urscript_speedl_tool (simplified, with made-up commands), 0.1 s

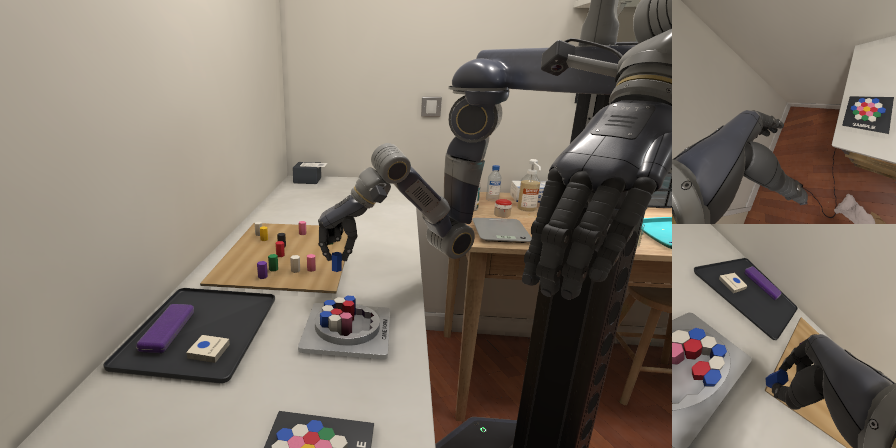R -3 411 920, -1 100 0, -100 -1 5, 9, tips 15 30 124, 16 62 125, 7 45 62, -10 43 56, -22 42 51. L 214 169 373, 0 100 0, 79 0 62, 96, tips 15 12 123, 21 -106 124, 4 -106 125, -13 -107 122, -28 -104 102. Base. Camera 522, 0 34 94, 100 1 0

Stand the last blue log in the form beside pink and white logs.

right: speedl(in_tool([0.230, -0.013, 0.004, -0.01, -0.03, -0.61]), a=5)
right: rq_move(255)
right: set_thumb([0.000, 0.000, 0.000])
right: set_index([0.000, 0.000, 0.000])
right: set_middle([0.000, 0.000, 0.000])
right: set_ring([0.000, 0.000, 0.000])
right: set_little([0.000, 0.000, 0.000])
left: speedl(in_tool([0.000, 0.000, 0.000, 0.00, 0.00, 0.00]), a=5)
left: rq_move(0)
left: set_thumb([0.000, 0.000, 0.000])
left: set_index([0.000, 0.000, 0.000])
left: set_middle([0.000, 0.000, 0.000])
left: set_ring([0.000, 0.000, 0.000])
left: set_little([0.000, 0.000, 0.000])
set_base([0.000, 0.000, 0.00])
